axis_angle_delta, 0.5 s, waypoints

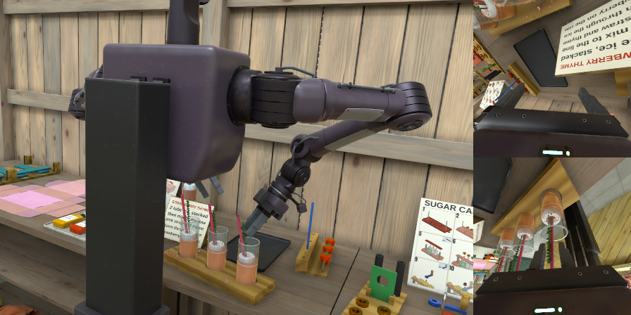R 256 -103 179, -46 42 -79, -68 -73 1, 26. L 466 151 186, 21 -53 -82, 47 79 -39, 110. Base. Camera -614 -506 570, 87 46 -19, 48 -88 7

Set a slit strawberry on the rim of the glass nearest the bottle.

right position: 0.8 -0.6 1.2; gripper: 4.2
left position: 0.0 0.0 0.0; rotation: 0.30 -0.58 0.76 0.5
base: 0.0 0.0 0.0
